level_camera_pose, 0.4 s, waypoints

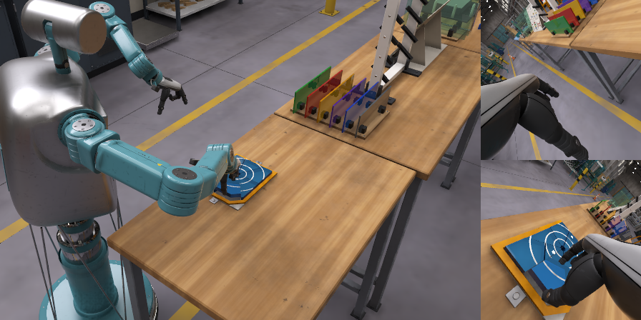R -8 985 1140, 0 100 0, 39 0 92, 37, tips 15 12 124, 16 82 126, 6 45 63. L -230 925 1516, 0 100 0, -76 0 -64, 72, tips 15 12 123, 15 -105 124, 6 -44 74. Base. Camera 1028, 2 61 79, 100 -3 0
R498746535500600500539500592037t500500500i500500500m500500500 L443731629500600500424500436072t500500500i500500500m500500500 B500500500

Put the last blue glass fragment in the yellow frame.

R498748535500600500539500592022t501513499i501487499 Lt499500500
